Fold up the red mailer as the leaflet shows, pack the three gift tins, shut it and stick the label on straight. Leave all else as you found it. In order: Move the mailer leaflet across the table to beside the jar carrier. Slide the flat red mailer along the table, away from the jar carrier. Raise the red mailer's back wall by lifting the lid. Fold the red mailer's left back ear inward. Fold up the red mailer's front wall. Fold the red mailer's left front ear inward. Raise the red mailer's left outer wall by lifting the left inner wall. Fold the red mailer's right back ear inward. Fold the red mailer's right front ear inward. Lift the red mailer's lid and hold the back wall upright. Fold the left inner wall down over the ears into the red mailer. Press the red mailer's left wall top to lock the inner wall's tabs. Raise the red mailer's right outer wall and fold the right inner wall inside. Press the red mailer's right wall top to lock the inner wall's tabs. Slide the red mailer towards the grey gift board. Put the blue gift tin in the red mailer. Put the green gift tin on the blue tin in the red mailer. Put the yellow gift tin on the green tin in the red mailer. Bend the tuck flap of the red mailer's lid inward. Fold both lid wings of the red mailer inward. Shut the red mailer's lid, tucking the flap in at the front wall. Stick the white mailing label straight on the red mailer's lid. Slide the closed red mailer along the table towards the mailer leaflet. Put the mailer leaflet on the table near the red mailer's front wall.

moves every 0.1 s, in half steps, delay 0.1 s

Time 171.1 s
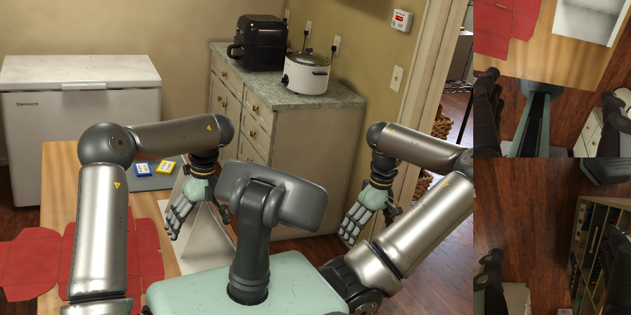C527 R609692540501600500410501456126t500425645i523574647m500574647r477574647e630606467 L494683516501600499590500544126t500576645i523426647m500426647r477426647e452603451

B490454543
B490452545
B489448548
B489445551
B489443553
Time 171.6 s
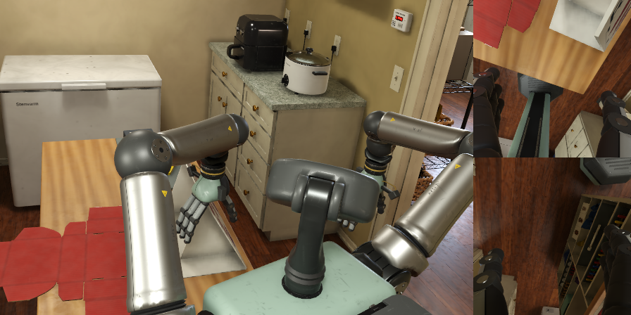C527 R610692560501600501419501441126t500425645i523574647m500574647r477574647e642606490 L501683517501600499581500559126t500576645i523426647m500426647r477426647e470603445

B489440556
B488438557
B488436559
B488435560
B487435560
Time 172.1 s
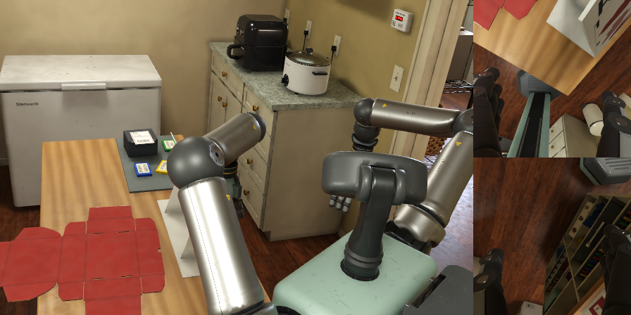C527 R606692585500600501434501425126t500425645i523574647m500574647r477574647e652606523 L508683519501600499566500575126t500576645i523426647m500426647r477426647e493603443

B487435560
B488435560
B488436559
B488436559
B488438558
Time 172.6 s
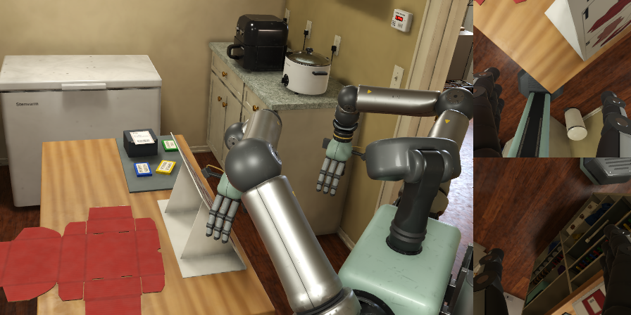C527 R595692610500600501452501412126t500425645i523574647m500574647r477574647e654606561 L515683524501600500547500588126t500576645i523426647m500426647r477426647e518603446

B488439557
B488441555
B489443552
B489445551
B490448548
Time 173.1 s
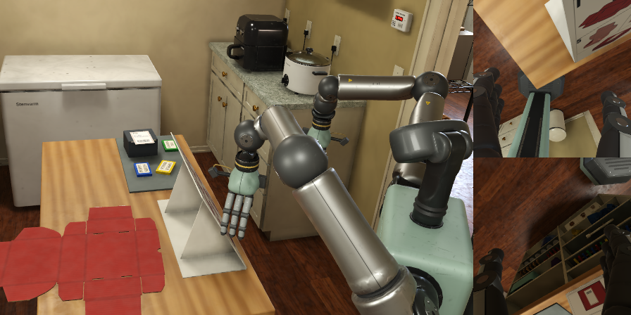C527 R581692630500600501472501404126t500425645i523574647m500574647r477574647e649606595 L521683530501600500528500596126t500576645i523426647m500426647r477426647e540603454

B490452545
B491456541
B492460537
B492464533
B493468530
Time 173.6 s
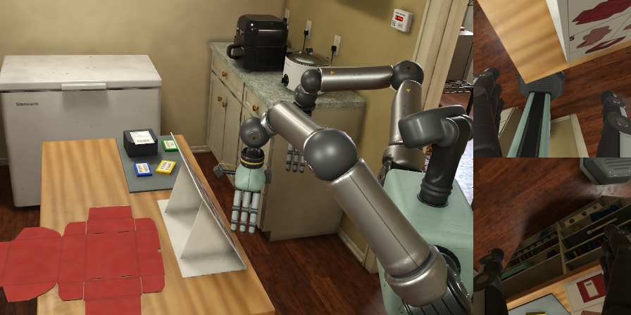C527 R568692644500600501487501401126t500425645i523574647m500574647r477574647e640606620 L524683535501600500512500599126t500576645i523426647m500426647r477426647e555603463

B494472527
B495476522
B495481517
B496486513
B498491509
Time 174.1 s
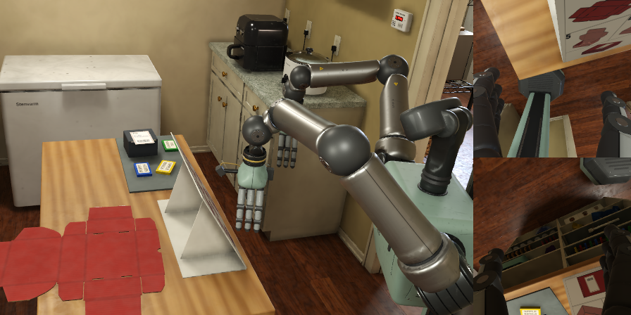C527 R560692650500600501496501400126t500425645i523574647m500574647r477574647e633606634 L525683538501600500504500600126t500576645i523426647m500426647r477426647e563603470

hold
B500497501
B500493502
B501486506
B502479508
